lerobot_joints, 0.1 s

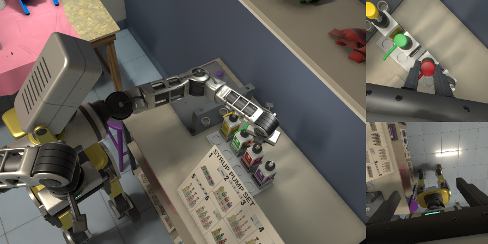R joints 161 4 -124 65 -19 107 -131, 341 -25 586, 0 0 -100, 0 -100 0, 110. L joints 58 81 -50 78 64 -103 103, 367 622 234, -13 31 -94, 93 37 -1, 26. Torso joints 482. Base. Camera 642 -20 1302, -40 36 -84, 62 78 4
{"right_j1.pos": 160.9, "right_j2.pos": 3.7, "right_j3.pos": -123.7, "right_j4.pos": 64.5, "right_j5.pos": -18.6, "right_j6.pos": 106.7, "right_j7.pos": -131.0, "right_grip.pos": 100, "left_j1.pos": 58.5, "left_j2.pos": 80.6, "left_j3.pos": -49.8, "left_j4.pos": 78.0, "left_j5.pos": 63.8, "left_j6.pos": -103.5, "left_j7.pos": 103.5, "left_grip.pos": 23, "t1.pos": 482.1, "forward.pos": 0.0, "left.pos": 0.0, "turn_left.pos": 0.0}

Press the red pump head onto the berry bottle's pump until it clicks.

{"right_j1.pos": 160.9, "right_j2.pos": 3.7, "right_j3.pos": -123.6, "right_j4.pos": 64.5, "right_j5.pos": -18.6, "right_j6.pos": 106.7, "right_j7.pos": -131.0, "right_grip.pos": 100, "left_j1.pos": 57.4, "left_j2.pos": 79.7, "left_j3.pos": -50.2, "left_j4.pos": 77.0, "left_j5.pos": 63.3, "left_j6.pos": -100.9, "left_j7.pos": 103.0, "left_grip.pos": 0, "t1.pos": 482.1, "forward.pos": 0.0, "left.pos": 0.0, "turn_left.pos": 0.0}
